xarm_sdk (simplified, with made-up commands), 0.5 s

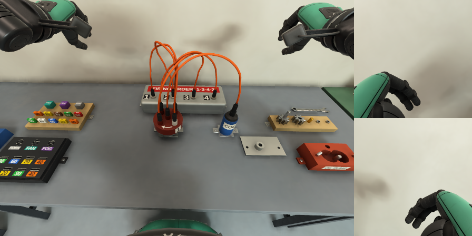R 526 -278 338, 60 -12 -79, 80 -1 61, 23, tips 15 28 124, 24 66 125, 7 66 126, -10 40 66, -21 39 60. L 531 273 344, 58 13 -80, -81 0 -59, 23, tips 15 -28 124, 23 -66 125, 6 -66 125, -10 -40 66, -21 -39 60. Base. Camera 110 2 498, 66 2 -75, 3 -100 0
right.set_servo_cartesian([526.4, -278.2, 338.4, 142.5, 5.1, 85.6])
right.set_gripper_position(205)
right.move_thumb(15.0, 27.8, 124.4)
right.move_index(24.0, 65.6, 125.3)
right.move_middle(6.6, 66.3, 125.7)
right.move_ring(-10.1, 40.1, 66.1)
right.move_little(-21.1, 39.1, 59.9)
left.set_servo_cartesian([530.8, 273.3, 343.5, -143.7, 6.1, -85.3])
left.set_gripper_position(204)
left.move_thumb(14.7, -27.8, 124.2)
left.move_index(23.2, -65.5, 125.0)
left.move_middle(6.1, -66.2, 125.1)
left.move_ring(-9.7, -40.2, 65.8)
left.move_little(-21.2, -38.6, 59.9)
base.move(0.0, 0.0, 0.0)

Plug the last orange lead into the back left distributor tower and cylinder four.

finish()
